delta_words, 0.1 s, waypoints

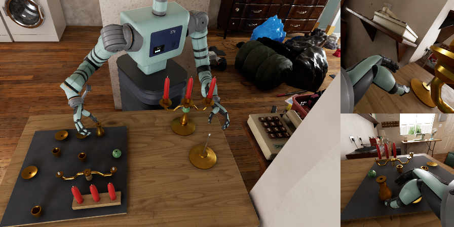R -286 736 626, 71 67 -21, -28 0 -96, 51, tips 13 8 105, 18 71 106, 3 71 105. L 268 723 670, -40 30 -87, -91 0 41, 52, tips 13 -7 105, 18 -72 105, 4 -72 105. Base. Camera 790, 5 71 71, 100 -7 0

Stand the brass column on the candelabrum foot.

R right 23 down 19 near 6 tipaway 0 close 1t500500500i500500500m500500500 L right 0 cw 1 close 1t500500500i500500499m500500500
